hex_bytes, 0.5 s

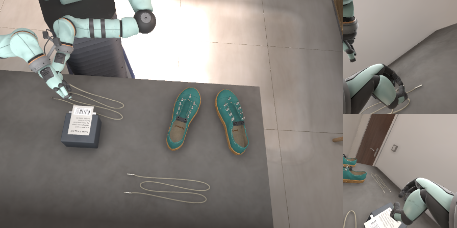R -281 812 404, 44 88 -17, 35 -34 -87, 7, tips 15 25 91, 15 53 92, 5 37 62. L -388 938 527, -23 93 -29, 1 30 95, 0, tips 15 -31 90, 16 -43 92, 5 -36 57. Base. Camera 1014, 6 92 39, 100 -6 0

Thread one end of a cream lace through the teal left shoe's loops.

800800800800800800E9980080080080080080080080080065E5E16C7B936B9624FF580A7EC7F98008008008017F97ED800800800
